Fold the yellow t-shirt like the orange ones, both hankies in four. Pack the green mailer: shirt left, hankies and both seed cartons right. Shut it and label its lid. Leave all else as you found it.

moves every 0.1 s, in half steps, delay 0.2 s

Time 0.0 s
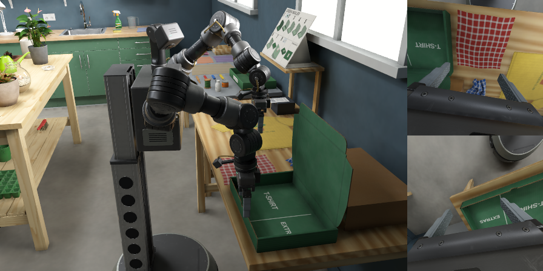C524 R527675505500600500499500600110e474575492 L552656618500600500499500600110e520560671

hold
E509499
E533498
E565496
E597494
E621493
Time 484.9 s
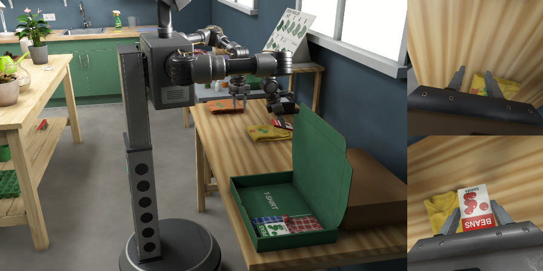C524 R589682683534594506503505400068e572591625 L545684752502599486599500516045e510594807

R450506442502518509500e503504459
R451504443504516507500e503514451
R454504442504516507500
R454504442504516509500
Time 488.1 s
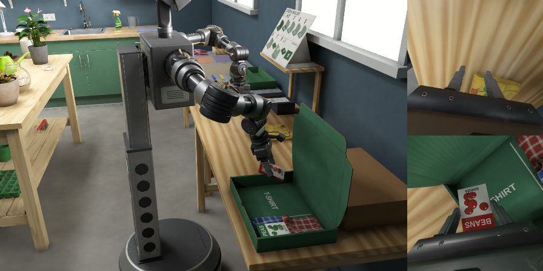C524 R561684575535593504476513404068e508596525 L545684752502599486599500516045e510593807

R519500433495486488500
R517500432496486491500
R519500431496488491500
R521500431495488488500
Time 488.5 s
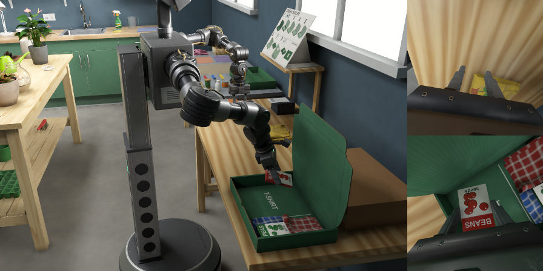C524 R566684559542591506489512401068e491597521 L545684752502599486599500516045e510594807

R521502431495486488500
R521504433495486488500e469506498
R521506433495488488500e479510500
R523508434495488488500e490504499
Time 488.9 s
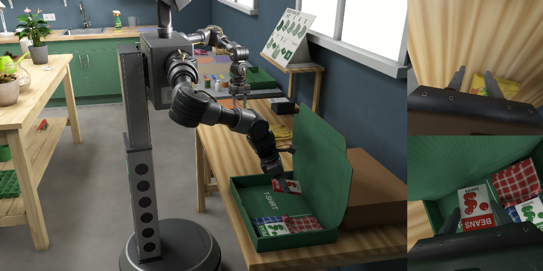C524 R570685545548587507499509400068e484597520 L545684752502599486599500516045e510594807

R523510434494490490500e500500500
R523512434494490490500e504508501
R524510436495490488500
R523512440495492488500
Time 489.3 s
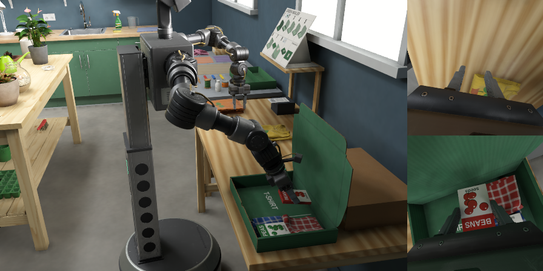C524 R574687533553584508506506400068e483598520 L545684752502599486599500516045e510594807

R519510447494494490500
R516508459496494493500
R513506466497494495500
R509504474497496497500
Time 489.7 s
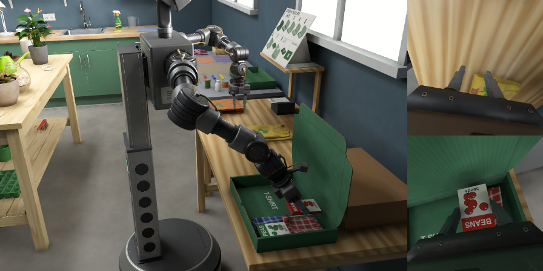C524 R579689520559580509513501401068e486598520 L545684752502599486599500516045e510594807

R507504481497498497500
R503502490
hold
hold
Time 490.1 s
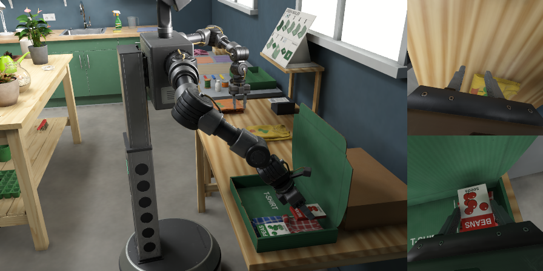C524 R581690516560579509516499401068e488598520 L545684752502599486599500516045e510594807

hold
R499502502
R499506502
R499508504
R499510504
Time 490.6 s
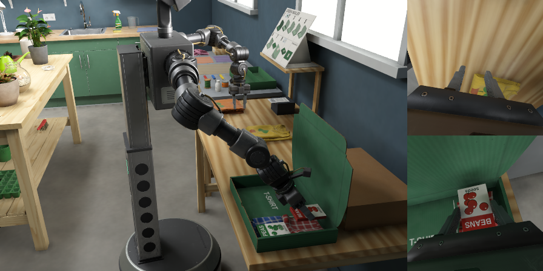C524 R581691516560579509515499401068e488598520 L545684752502599486599500516045e510594807

R498514506
R498518506
R498518508
R498518506
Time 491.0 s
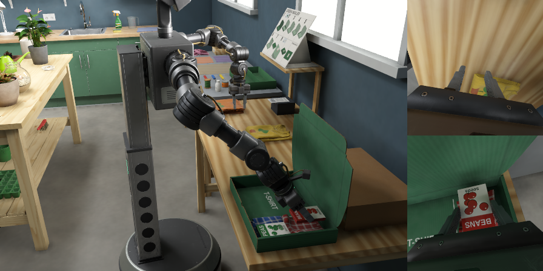C524 R580694517560579509516499401068e490599521 L545684752502599486599500516045e510594807

R499518504e520498501
R498518501e524494503
R497518497
R498518493
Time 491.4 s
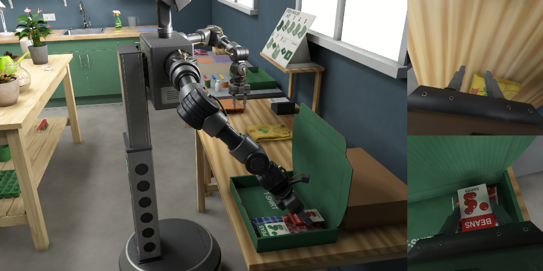C524 R580698518560579509516499401068e494598521 L545684752502599486599500516045e510594807

R498518491
R498518491
R498514493
R499512496
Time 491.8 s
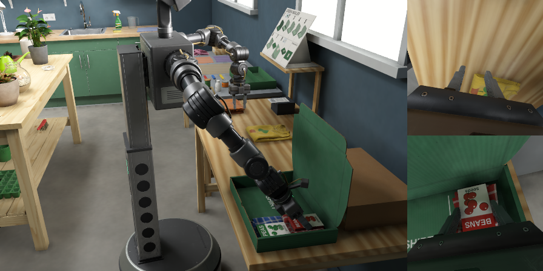C524 R580702516560579509515499401068e497598522 L545684752502599486599500516045e510594807

R499510496e518498503
R499508498e516496502
hold
hold
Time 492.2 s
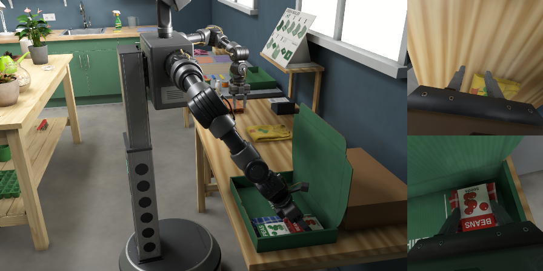C524 R580704515560579509516499401068e501598523 L545684752502599486599500516045e510593807

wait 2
R500500500500500500510
R500500500500500500504
R500500500500500500509
hold
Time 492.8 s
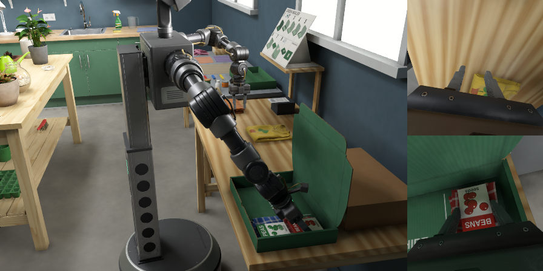C524 R580704515561579509516499401068e501598523 L545684752502599486599500516045e510594807

hold
hold
hold
hold
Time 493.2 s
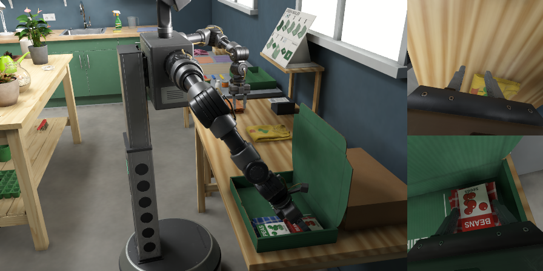C524 R580704515560579509515499401077e501598523 L545684752502599486599500516045e510594807

R498494499
R496488501
R492482500
R491476502e479486492
R489470501
R485466502
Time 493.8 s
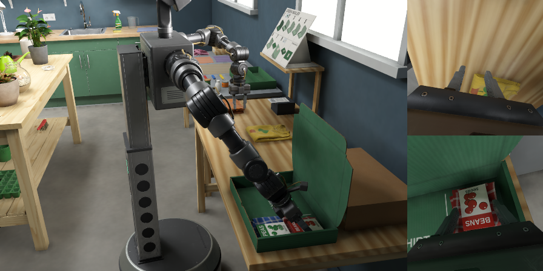C524 R578701515560579509515499401077e497597522 L545684752502599486599500516045e510594807

R486466505501502502500
R485470508505506505495
R485476510506510510500
R485480510506514514492
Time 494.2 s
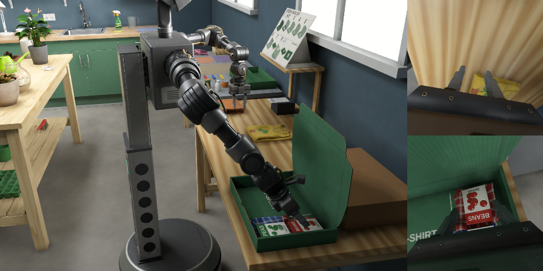C524 R576695516560580508515499401077e492594521 L545684752502599486599500516045e511594807

R486482513506514516500
R486484515506514516497
R485484517506516514500
R485484517508516515497
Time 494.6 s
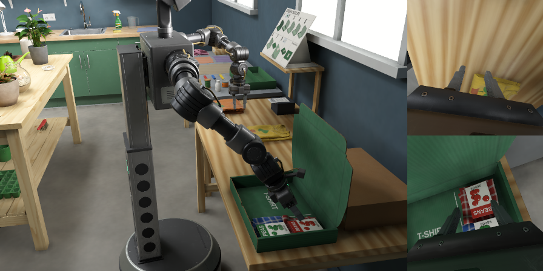C524 R573690518553585507505505400066e487591520 L545684752502599486599500516045e510594807

R485484517508516517500
R487484517506514516500
R487486515505512514500
R489488511505510512497
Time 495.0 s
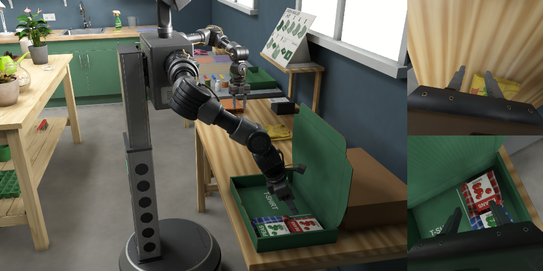C524 R569687522544590506492510401063e487590520 L545684752502599486599500516045e511594807

R491492510504508507500
R496494507503506505500
R497496503
hold
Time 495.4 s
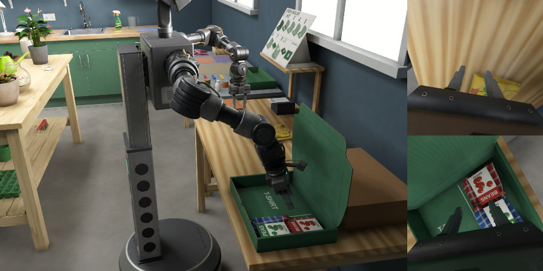C524 R567685524538592506485512402060e487590520 L545684752502599486599500516045e511594807

hold
R500500500
hold
R499500504
R497500512501502502500
R495500519501506502500
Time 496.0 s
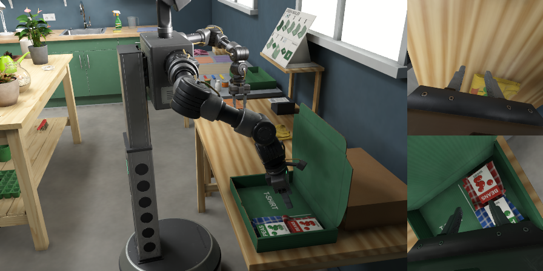C524 R567685524537593506484512402060e487590520 L545684752502599486599500516045e510594807

R494500529501508502500 L500500500
R491498539501508504500
R489498549503510505500 L501500498
R486500556503512505497
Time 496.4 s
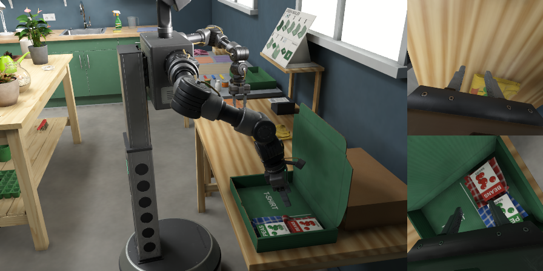C524 R566685528536593505480513403060e487590520 L545684752502599486599500516045e511594807

R484500564504516507500e512508501 L501500498
R485500570504516507500e518514501 L501500498
R484498572504516507500
R482498572502516507500 L502500499
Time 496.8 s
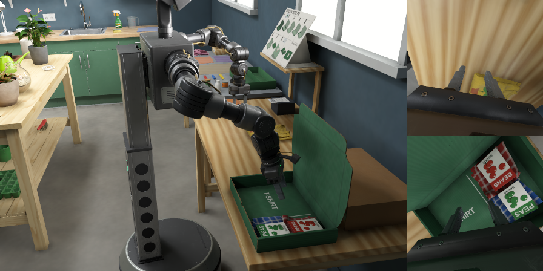C524 R563685541532595504469514406057e489591520 L545684751502599486599500516045e511594807

R482500572504516509500 L501500498
R482500572504516509497 L501500498
R482500572504516507500 L501500498
R482500572504518507496 L501500496
